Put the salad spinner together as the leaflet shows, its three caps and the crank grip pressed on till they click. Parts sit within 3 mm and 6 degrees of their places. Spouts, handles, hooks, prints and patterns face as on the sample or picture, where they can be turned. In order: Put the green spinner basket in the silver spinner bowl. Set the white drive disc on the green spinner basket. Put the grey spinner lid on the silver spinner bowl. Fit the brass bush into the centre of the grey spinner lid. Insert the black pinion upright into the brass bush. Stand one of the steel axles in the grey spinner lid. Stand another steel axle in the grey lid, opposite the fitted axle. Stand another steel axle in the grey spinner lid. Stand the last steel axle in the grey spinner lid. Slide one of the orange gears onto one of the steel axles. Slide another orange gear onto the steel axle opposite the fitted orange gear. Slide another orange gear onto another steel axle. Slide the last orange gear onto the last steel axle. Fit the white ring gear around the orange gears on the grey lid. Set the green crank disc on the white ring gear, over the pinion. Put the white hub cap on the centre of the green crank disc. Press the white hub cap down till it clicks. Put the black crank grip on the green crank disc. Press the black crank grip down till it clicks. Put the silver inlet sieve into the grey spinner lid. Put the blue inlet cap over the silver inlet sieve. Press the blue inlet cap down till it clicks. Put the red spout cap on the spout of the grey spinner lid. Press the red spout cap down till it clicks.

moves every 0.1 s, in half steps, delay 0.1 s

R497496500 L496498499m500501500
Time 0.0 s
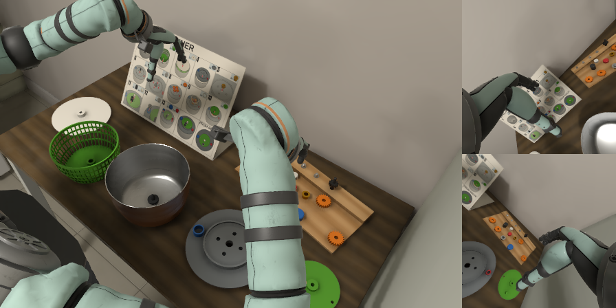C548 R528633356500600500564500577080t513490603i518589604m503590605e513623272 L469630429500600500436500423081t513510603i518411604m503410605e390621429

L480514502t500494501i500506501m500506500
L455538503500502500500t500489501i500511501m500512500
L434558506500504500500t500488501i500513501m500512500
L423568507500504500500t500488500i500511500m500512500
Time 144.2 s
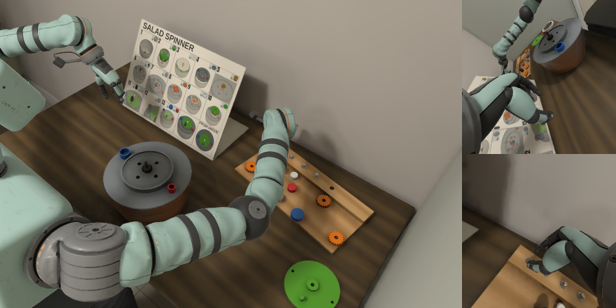C548 R545708450483597519574500567009t512524604i513555605m505536562e515667353 L423680460500600500412500548024t513486604i513436605m506464562e333649462

hold
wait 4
R504514501
R509530505
R507530504500502500500
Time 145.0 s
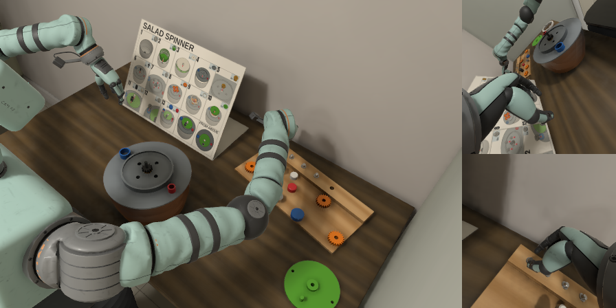C548 R545709450483597519574500567009t512524604i513555605m505536562e514668354 L423680460500600500412500548024t513486604i513436605m506464562e333649462

R502522501
R500510497
hold
hold
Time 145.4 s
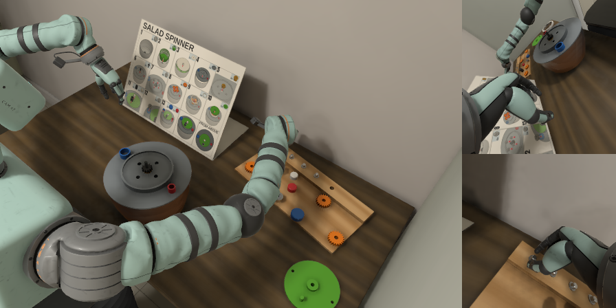C548 R546715451483597519575500567009t512524604i513555605m505536562e512670356 L423680460500600500412500548024t513486604i513436605m506464562e333649462

Rt500503500i500497500
Rt500505500i500495500
Rt500505500
Rt500504500i501495500
Rt500504500i501495500
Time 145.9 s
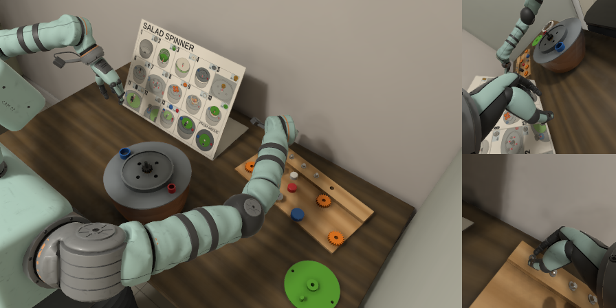C548 R546715451483597519575500567003t513528604i513551605m505536562e512670356 L423680460500600500412500548024t513486604i513436605m506464562e333649462

Rt500499500i501495500
R498498496t500501500i500497500
Rt500505498i500496498m500500499
Rt501506498m500500498
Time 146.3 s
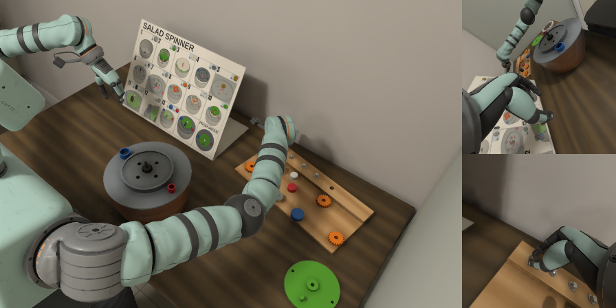C548 R546715451483597519575500567001t512528605i514547606m505536562e512670356 L423680460500600500412500548024t513486604i513436605m506464562e333649462

Rt501507498i501496498m500500497
Ri501495499
Rm500500497
hold
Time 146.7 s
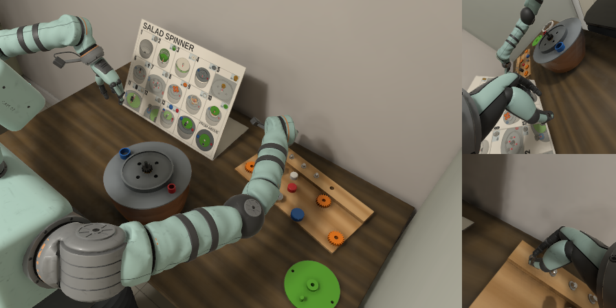C548 R546715451483597519575500567000t513529604i514548605m505537560e512670356 L423680460500600500412500548024t513486604i513436605m506464562e333649462

R497492497
R497470497500496500500
R492448493502490501500
R466444476500480500500
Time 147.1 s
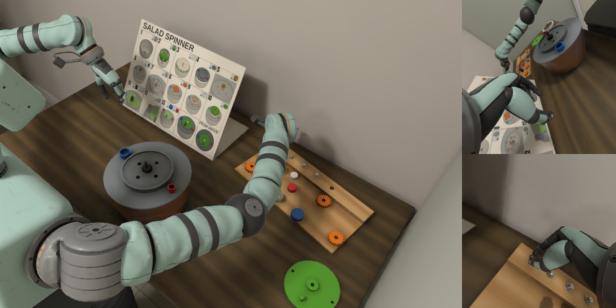C548 R546711451482597519573500568000t513530604i514548606m505537558e513669356 L423680460500600500412500548024t513486604i513436605m506464562e333649462

R437452459500472500500
R422458449500468500500
R419462447500468500500
R417464447499468502500
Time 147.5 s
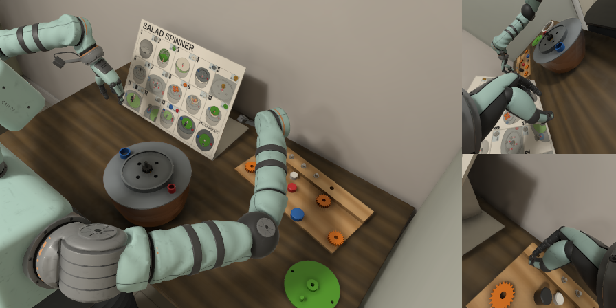C548 R534702444480597516560499580000t513530604i514548606m505537558e519668344 L423680460500600500412500548024t513486604i513436605m506464562e333649462

R417464447499466502500
R418464448500466503500
R418462448499468504500
R417462447497468503500
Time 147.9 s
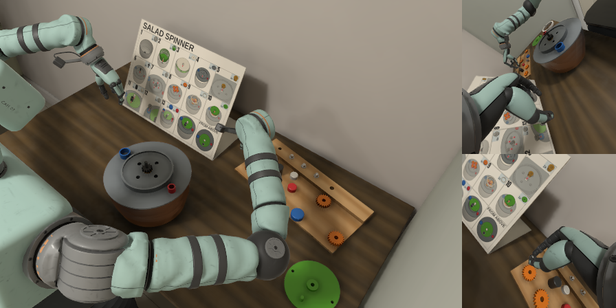C548 R516695432477597511539499592000t513530604i514548606m505537558e523667333 L423680460500600500412500548024t513486604i513436605m506464562e333649462

R417464447499468502500
R417464447499466502500
R418464448499466502500
R418464451499466502500
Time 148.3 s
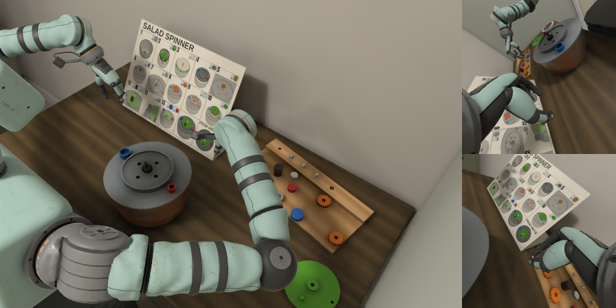C548 R498687420475597504515500599000t513530604i514548606m505537558e525663326 L423680460500600500412500548024t513486604i513436605m506464562e333649462

R417466450499466502500
R418466448499468502500t501504499
R417466447499470502500
R415466448499470502500
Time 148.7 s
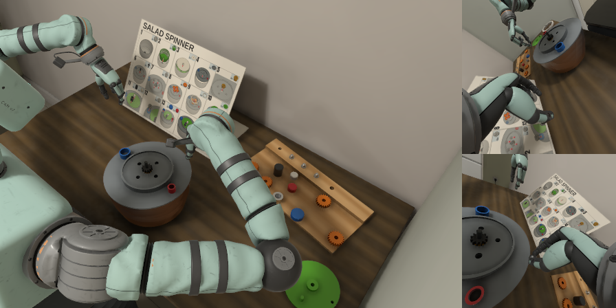C548 R478679408476597497488500599000t513529604i514548606m505537558e526659324 L423680460500600500412500548024t513486604i513436605m506464562e333649462

R418470451499470502500
R436490461500472503500
R457508474500476503500
R479508485499486502500
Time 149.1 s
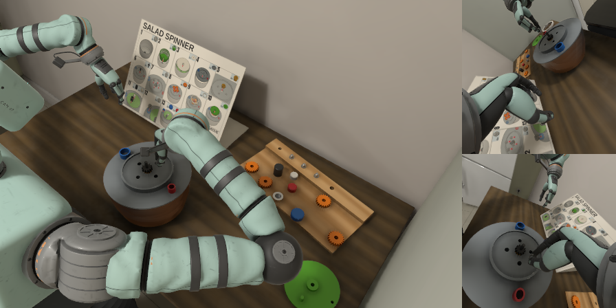C548 R463676399477597492467500594000t513529604i514548606m505537558e526655326 L423680460500600500412500548024t513486604i513436605m506464562e333649462

R492502493
hold
hold
hold
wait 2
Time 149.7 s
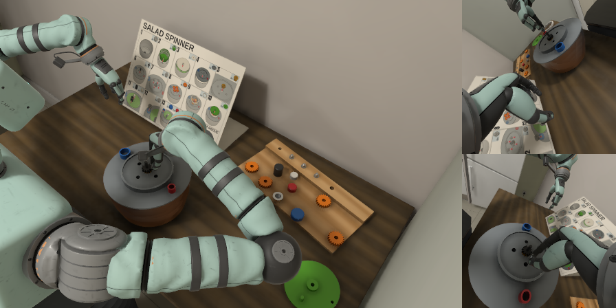C548 R461677397476597490463500593000t513529604i514548606m505537558e526657326 L423680460500600500412500548024t513486604i513436605m506464562e333649462

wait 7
R498510499
R498524499
R498526499
R498520499
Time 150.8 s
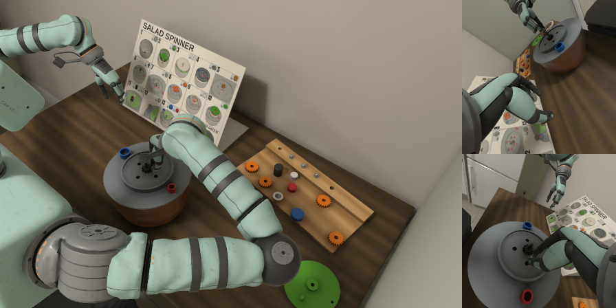C548 R461679398476597490463500593000t513529604i514548606m505537558e525659326 L423680460500600500412500548024t513486604i513436605m506464562e333649462

R498514499
R498512499e497520500
R500510497
R500506497
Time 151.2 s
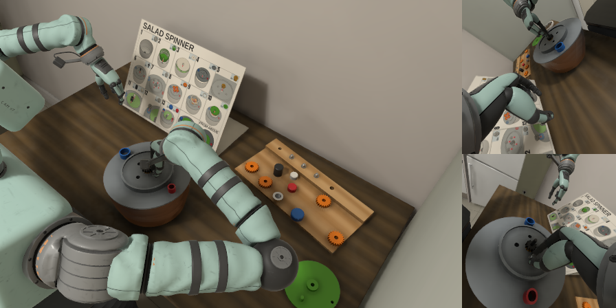C548 R461684398476597490463500593000t513529604i514548606m505537558e525663326 L423680460500600500412500548024t513486604i513436605m506464562e333649462

R500504497
hold
hold
Rt500506499i501493498
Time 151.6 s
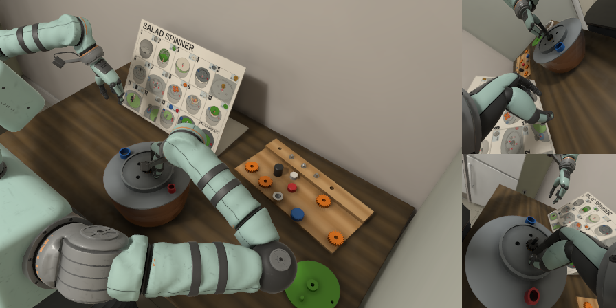C548 R461685398476597491463500593000t513529604i514548606m505537558e525664325 L423680460500600500412500548024t513486604i513436605m506464562e333649462

R501504498t500510497i502489495m500500499
R501506498t500513496i502486494m500500498
R500508497m500500497
R500510497
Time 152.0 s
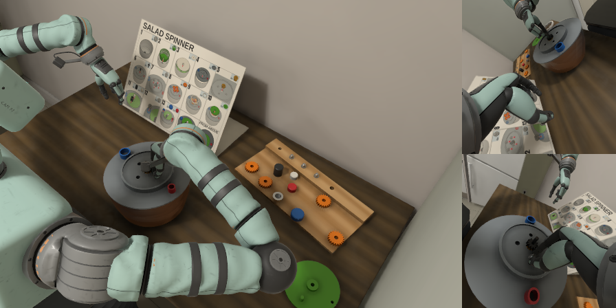C548 R461686398476597491463500593000t513529604i514546605m505537557e525664325 L423680460500600500412500548024t513486604i513436605m506464562e333649462

R500510497i502488495m500500498
R500510497
R500512500
Rt501513496m500501499
